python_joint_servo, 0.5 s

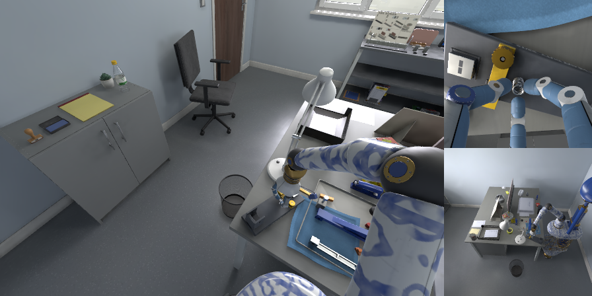R joints -1 42 30 106 -31 42 -95, 476 186 53, 0 -1 -100, -81 59 0, 17, tips 0 -17 146, 14 9 146, -14 9 146. Torso joints 478. Base. Head 31 46. Camera 9 193 764, 59 36 -72, 52 -85 0
arm.servo_j([-0.020, 0.730, 0.527, 1.842, -0.542, 0.726, -1.654])
arm.gripper.move(0.017)
arm.move_thumb(0.000, -0.017, 0.146)
arm.move_index(0.014, 0.009, 0.146)
arm.move_middle(-0.014, 0.009, 0.146)
torso.move(0.478)
base.move(0.000, 0.000, 0.000)
head.move(0.550, 0.799)

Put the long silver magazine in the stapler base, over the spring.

arm.servo_j([0.024, 0.647, 0.585, 1.826, -0.481, 0.824, -1.703])
arm.gripper.move(0.020)
arm.move_thumb(0.000, -0.018, 0.146)
arm.move_index(0.015, 0.009, 0.146)
arm.move_middle(-0.016, 0.009, 0.146)
